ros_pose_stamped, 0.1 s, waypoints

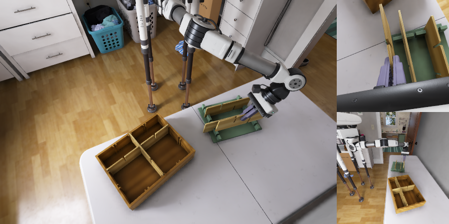R 788 292 879, 15 -54 -83, -97 -25 0, 4. Base. Camera 1195 -25 1545, -55 1 -83, 3 100 -1
pose: {position: {x: 0.7880, y: 0.2916, z: 0.8793}, orientation: {x: 0.756, y: -0.584, z: 0.235, w: 0.179}}
gripper: {position: 0.0041}
base: {forward: 0.0000, left: 0.0000, turn_left: 0.000}

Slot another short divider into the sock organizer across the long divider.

pose: {position: {x: 0.7964, y: 0.2546, z: 0.9283}, orientation: {x: 0.801, y: -0.520, z: 0.245, w: 0.164}}
gripper: {position: 0.0001}
base: {forward: 0.0000, left: -0.0005, turn_left: 0.000}
